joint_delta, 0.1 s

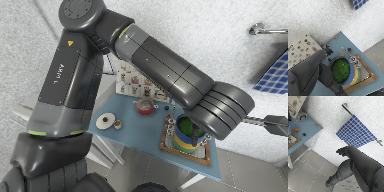R joints 123 79 -68 115 -81 95 -155, 394 -342 1101, 0 0 -100, 97 26 0, 96, tips 15 -12 123, 21 106 124, 4 106 125, -13 107 122, -28 104 102. L joints 138 17 -107 127 86 -83 120, 390 27 957, 0 0 -100, -98 -22 0, 96, tips 15 30 112, 21 -123 113, 4 -124 114, -13 -124 110, -29 -120 89. Torso joints 192. Base. Head 34 35. Camera 141 47 1282, 59 46 -66, 55 -83 -9

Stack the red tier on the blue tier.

L548546535472565479415500t500500500i500500500m500500500r500499500l500500500 B500500500
